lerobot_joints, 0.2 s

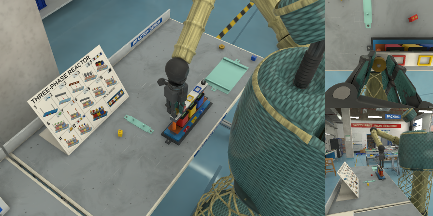R joints 118 16 59 132 -82 -56 116, 449 61 184, 0 0 -100, -17 -99 0, 26. Torso joints 704. Base. Camera -100 744 1253, 43 -47 -77, -74 -68 0
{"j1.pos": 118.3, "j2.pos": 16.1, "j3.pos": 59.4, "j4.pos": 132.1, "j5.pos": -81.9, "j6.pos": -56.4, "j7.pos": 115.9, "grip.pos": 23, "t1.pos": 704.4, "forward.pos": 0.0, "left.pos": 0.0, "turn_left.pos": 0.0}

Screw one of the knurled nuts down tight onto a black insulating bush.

{"j1.pos": 119.7, "j2.pos": 15.2, "j3.pos": 58.2, "j4.pos": 132.1, "j5.pos": -81.1, "j6.pos": -54.6, "j7.pos": 140.7, "grip.pos": 14, "t1.pos": 705.4, "forward.pos": 0.0, "left.pos": 0.0, "turn_left.pos": 0.0}
